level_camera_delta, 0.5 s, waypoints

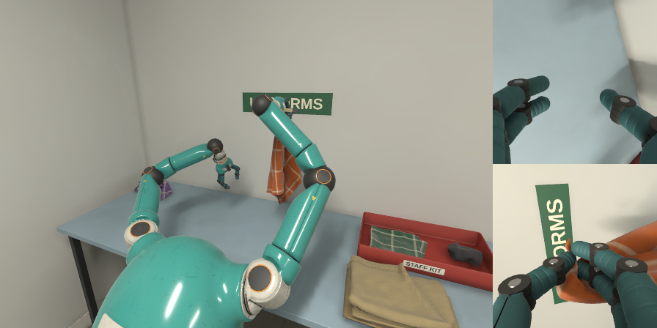R 162 148 1093, 48 21 85, -11 98 -18, 0, tips 0 -7 147, 12 5 148, -12 4 148. L -86 508 1255, 26 88 41, 75 -45 49, 50, tips 0 34 145, 12 -33 147, -12 -33 147. Base. Camera 735, -1 32 95, 100 3 0

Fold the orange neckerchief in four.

R500500500500500500501t500517492i500487494m500485493 L501483481528526496501t500501500i500499500m500500500 B500500500
